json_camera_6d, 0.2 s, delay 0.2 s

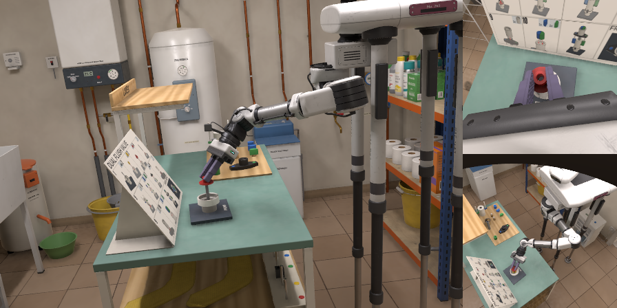R -82 72 1383, -55 83 -11, -47 -20 86, 21. Base. Camera 572, -10 -96 -28
{"arm": {"position": [-0.082, 0.072, 1.383], "rotation": [-0.691, -0.524, -0.498, -0.468, -0.200, 0.861], "gripper": 0.021}, "base": [0.000, 0.000, 0.000]}

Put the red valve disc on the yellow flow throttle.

{"arm": {"position": [-0.081, 0.077, 1.384], "rotation": [-0.691, -0.524, -0.498, -0.468, -0.200, 0.861], "gripper": 0.016}, "base": [0.000, 0.000, 0.000]}
